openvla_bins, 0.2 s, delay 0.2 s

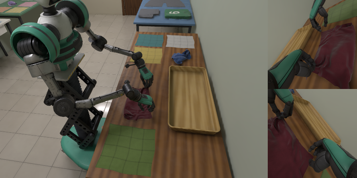R 74 120 1127, 4 74 67, 95 -23 19, 20, tips 11 29 122, 27 66 127, 2 63 123, -13 65 121, -27 67 109. L 82 -22 1297, 4 75 66, -62 -50 60, 0, tips 14 -47 122, 21 -55 125, 4 -56 125, -13 -51 122, -28 -53 110. Base. Camera 1680, -3 -75 -66

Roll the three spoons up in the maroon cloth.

128 127 127 128 131 131 113 129 126 128 128 130 128 128 130 128 128 130 128 128 130 128 127 127 127 128 127 128 0 128 128 128 128 128 128 128 128 128 128 128 128 128 128 128 128 128 128
